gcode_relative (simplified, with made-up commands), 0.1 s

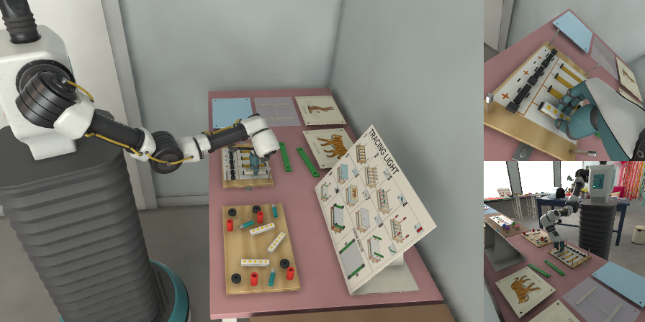R 580 -90 29, 0 2 -100, 34 94 2, 10, tips 15 32 124, 24 58 125, 6 57 125, -10 43 56, -22 42 51. Base. Camera 105 -1029 906, 32 71 -62, 91 -41 1

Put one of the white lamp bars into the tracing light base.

G91 G1 X0.0 Y0.0 Z0.0 A0.0 B0.0 C0.0 S0.5
M100 (thumb) -1.3 -22.0 8.4
M100 (index) 1.7 8.7 3.4
M100 (middle) 0.2 9.0 4.8
